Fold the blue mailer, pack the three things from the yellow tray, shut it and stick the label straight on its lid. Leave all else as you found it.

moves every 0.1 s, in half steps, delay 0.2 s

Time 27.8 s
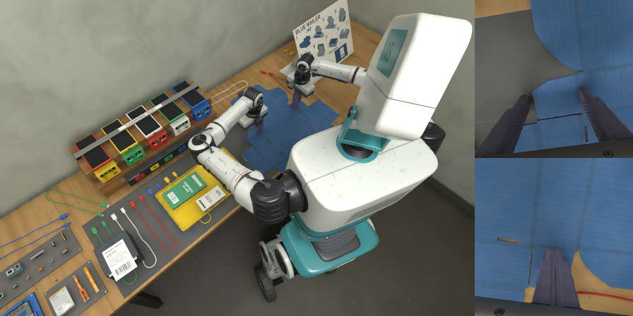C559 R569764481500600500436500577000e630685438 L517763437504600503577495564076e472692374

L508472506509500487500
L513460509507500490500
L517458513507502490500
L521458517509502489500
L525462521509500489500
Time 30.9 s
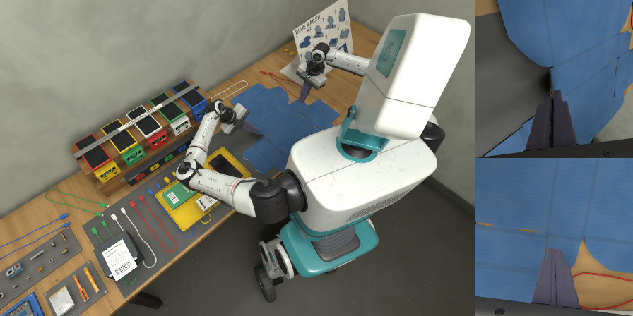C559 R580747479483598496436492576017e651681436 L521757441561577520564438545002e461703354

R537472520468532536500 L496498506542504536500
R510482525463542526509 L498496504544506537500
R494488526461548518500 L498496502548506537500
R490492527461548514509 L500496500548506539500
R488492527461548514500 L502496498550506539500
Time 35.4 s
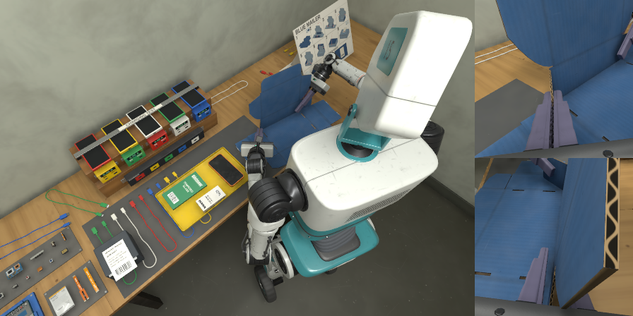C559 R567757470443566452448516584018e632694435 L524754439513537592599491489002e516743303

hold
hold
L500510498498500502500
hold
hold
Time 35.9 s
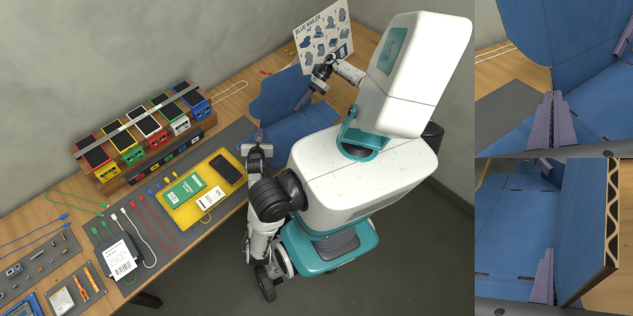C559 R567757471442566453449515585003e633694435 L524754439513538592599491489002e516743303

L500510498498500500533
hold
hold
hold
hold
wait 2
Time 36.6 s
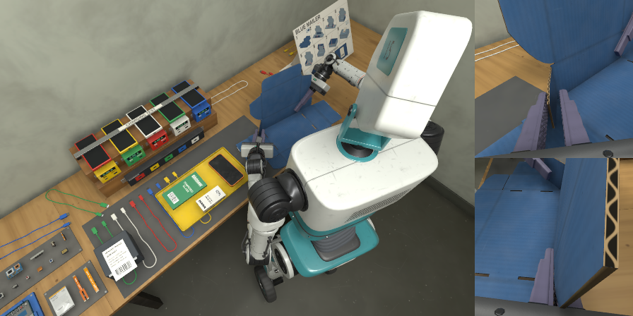C559 R567757470442566452448516584003e632694435 L524756439513538591599491489035e516743303

hold
L500494498488500493509
L499480488465498476500e473504548
R500502502504500500500 L501466478446496467513e433502584
R502502502512500503500 L512456471439498484500e413490621
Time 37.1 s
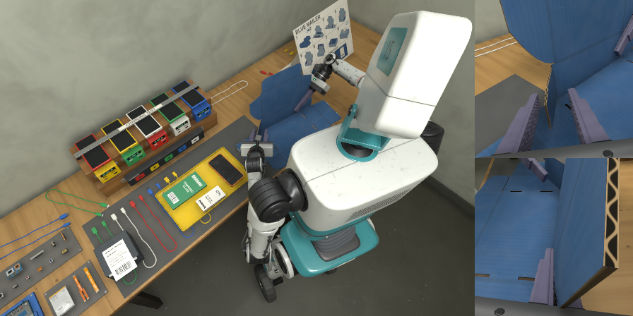C559 R567757470442566452448516584003e632694435 L524754438517547586598481491044e514743307

R502502502519500509500 L524450469438502504500e417472657
R504502502519502509500 L540452466441510519509e426448677
R502502500512502505500 L572466460448530535500e438422680
R500500500506500502500 L596482456455550547506e462402671
L606494460465562548500e491394653
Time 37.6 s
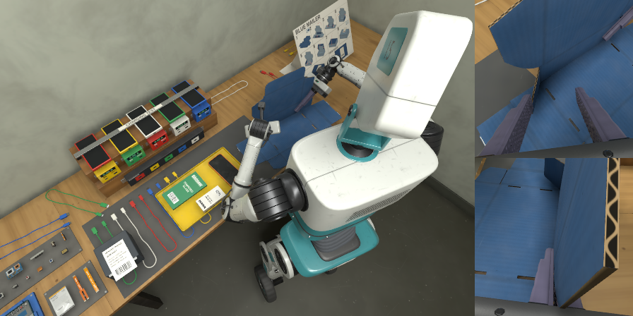C559 R567757470438567459448504586003e644697433 L535742429516585549599485495066e494733347

R502496502498500504500 L610504467473568546503e518392635
R506486504493500516500 L615512473476570541500e543388620
R506480506489500521500 L615516483478570535500e564384604
R502486502493500514500 L616526493482570529500e579386586
L602546500485564523500e580402559
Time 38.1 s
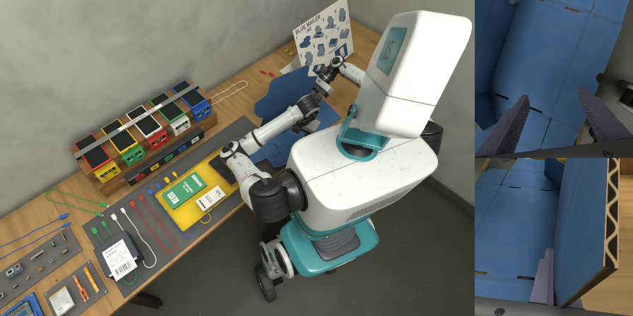C559 R568755471432559456448503585003e642698433 L564743421496598521577516439075e501704383

L568578502491542513500e560448529
L534588506494522504500
L509562512
R498502500502500500500 L497528516
R498508500506500494500 L491508521
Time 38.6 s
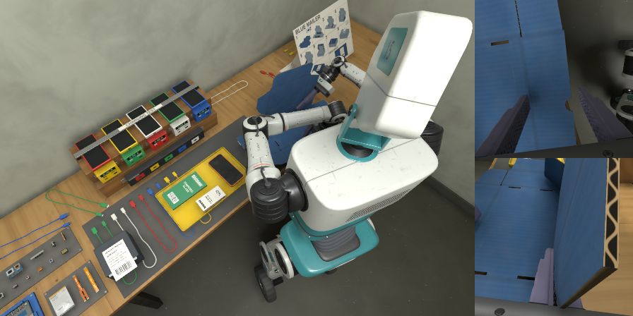C559 R568754471431558456448503585003e642698433 L579760422489598515550518416075e515692390

R496514498507500490500 L489500521
R496514498509500487500 L493490514
R498512494507500488500 L493482514
L491476519
L488472527
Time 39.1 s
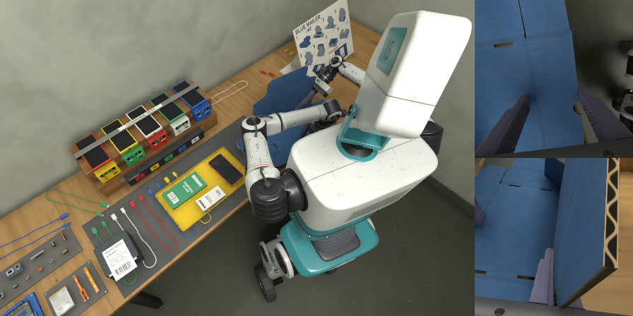C559 R567757471437567461449502586003e645697433 L578759426491599514550517415076e513692390

L482470535
L477468543506498502500
L471470552512498505500
L466474562516496507507
L462486568521496511500
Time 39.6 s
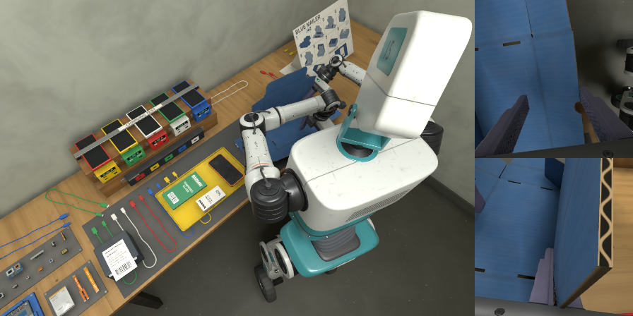C559 R567756473436568464450499587003e646697432 L574752431491599514549516414077e512687392

L458504569519498511500
L462520562515500509510
L465528554512498507500
R502504494500496496500 L478520531508498504489
L494502498502498502500
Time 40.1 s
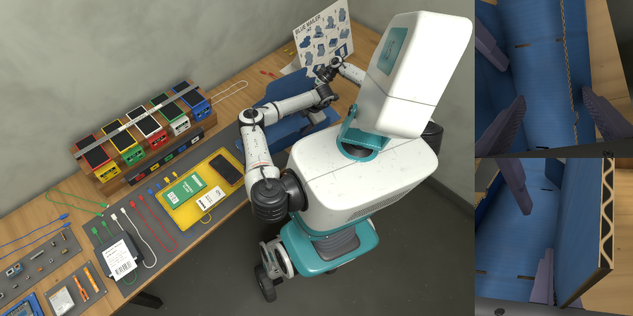C559 R567757471436566461450502586003e645697432 L566753447485595526548530418086e511684392

L510480457500500500500
L514470423498500498517
L492478406494500498500
L461488412494500498530e439514484
L428496430496500500500
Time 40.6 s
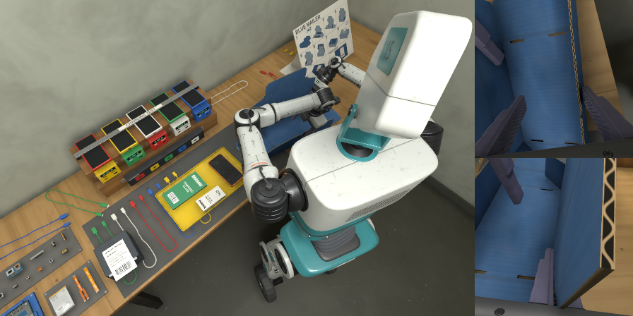C559 R567757470437567460449503586003e645697432 L566748434487596525549528417086e505684391

L409498445500500504533
L399496452502498504500
L416496461502498504500
L453498479
hold
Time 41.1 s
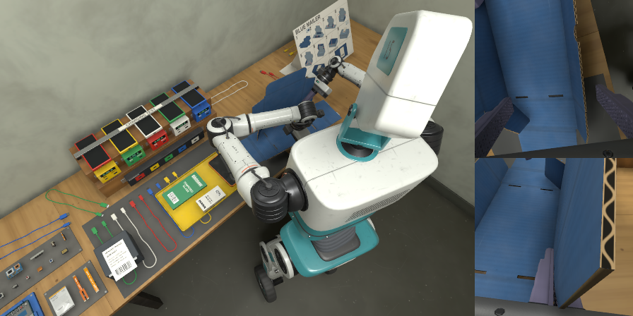C559 R567757470437567460449503586003e645697433 L544747419485595526549530418126e482685382

hold
L500502498500500500500
hold
L494502500502502494500
L482504505509508477500
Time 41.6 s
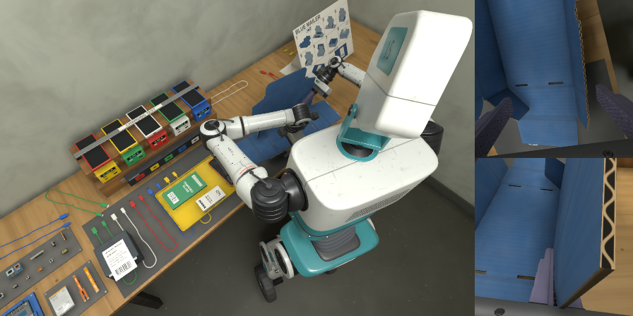C559 R567757470437567460448503586003e645697433 L542747418485595526549530418126e480685381

L468506506516510465500
L462506506520512459500
L460508506519514457500
L446512509517514453500
L442520509509512451500
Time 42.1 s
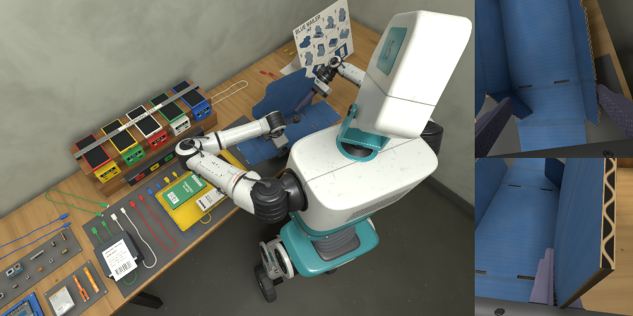C559 R567757470437567460449503586003e644697433 L535749419517591539549526417127e457689358

L461532512491506454500
L489534519480500463460
L507518522487500481460
L513502515498500494460
L509496510
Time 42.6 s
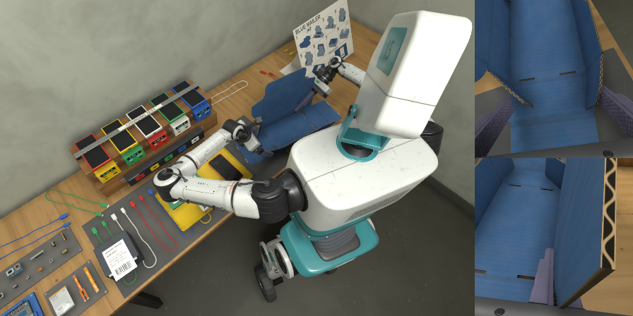C559 R567757471437567460449503586003e645697432 L527755423549581533551504414127e450691341

L508500508500498502463
L515502511502500502500
L529504516502500502500
L550510527500500504500
L560512535498498504526
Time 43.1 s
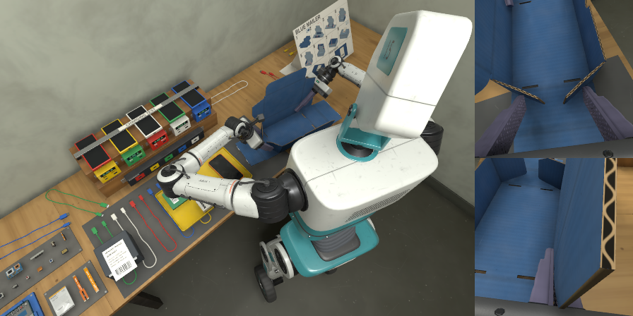C559 R567757470438567460448503586003e645697433 L531755426548581534551505414087e452692345

L558510535498498506500e540508564
L548508527498500506539
L535508520
L523508515
L511506509500500500500
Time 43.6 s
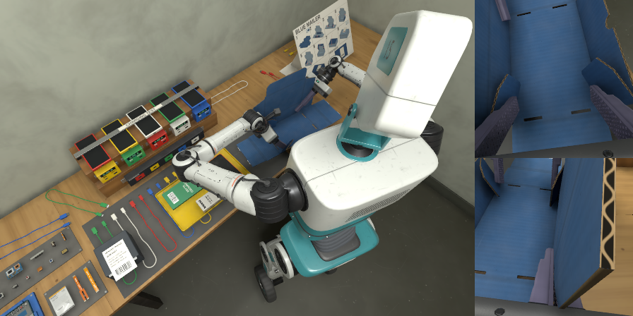C559 R568757470438567460448503585003e644697433 L544758434544584532551506414121e461694360

L508494498500500504475
L511470479501498518500
L516446463500498530460
L513436455500496534460
L515446445500494538490
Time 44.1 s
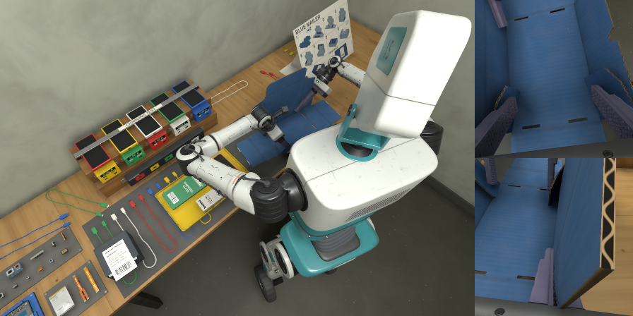C559 R567757470438567459448503585003e644697433 L547752430533589532551512415091e464690365

L522472427501492546500
L524500426503492548500
L509526455506492540496
L488530497508494528500
L470510532505494520500
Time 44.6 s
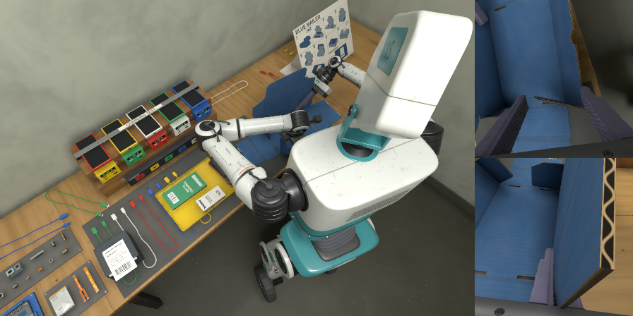C559 R567757470438567459448503585003e644697433 L552747415495593536548534419081e480684382

L466484542505508520471
L479470517504538530500
L488466495500562540485
L491468488497570546500
L488478493495570550500
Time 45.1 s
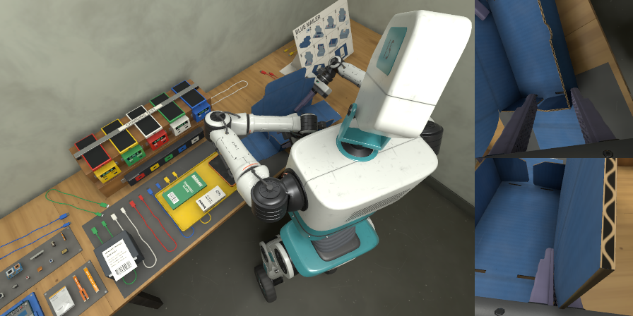C559 R567757470437567461449503586003e645697432 L546744420481588543518546413042e484675386

L484490497493566554500
L482498503491562557500
L482504507491562559500
L481512517491560559500
L478528535492556561500
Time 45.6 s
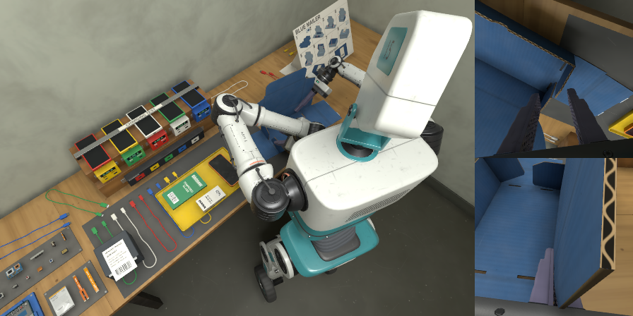C559 R567757470437567460449503586003e645697433 L542741420468578554443530423042e493662390

L479540547493544554493
L480538541496524530500
L482532531498508508487
L482530527
L485526523
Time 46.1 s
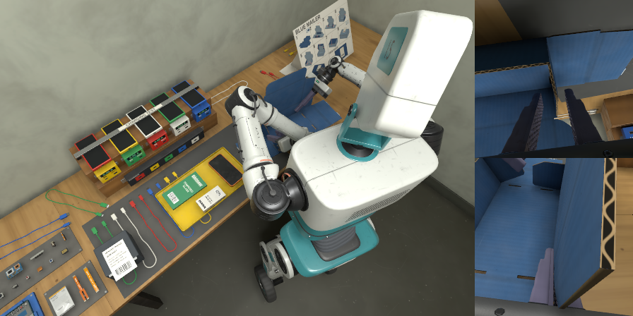C559 R567757470437567460449503586003e645697433 L536750429460567562416500446029e503661393

L493514512
hold
L500500500
hold
L500500500500500500496
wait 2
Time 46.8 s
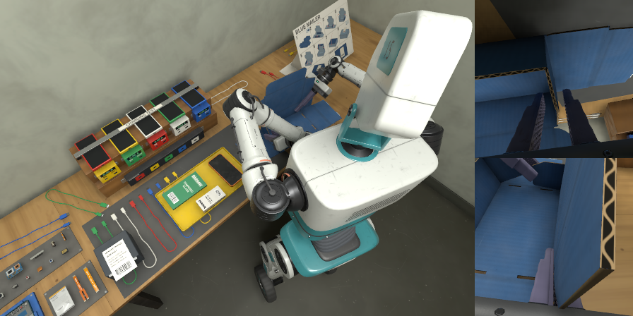C559 R567757470437567460448503586003e645697433 L534754433460567562416500446029e501663392

hold
L500500500500500500496
hold
L500500500500500500496
hold
L500500500500500500496
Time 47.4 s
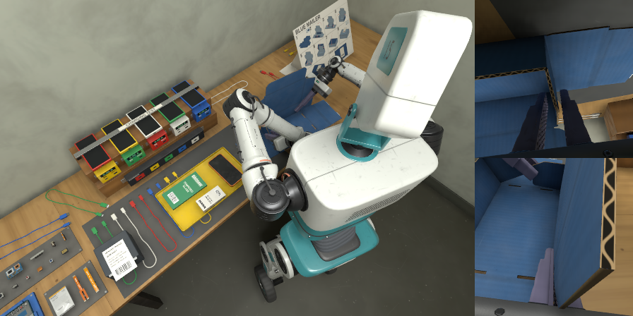C559 R567757470437567460448503586003e645697433 L534754433460567562416500446016e501663392

hold
L500500500500500500497
hold
L500500500500500500497
hold
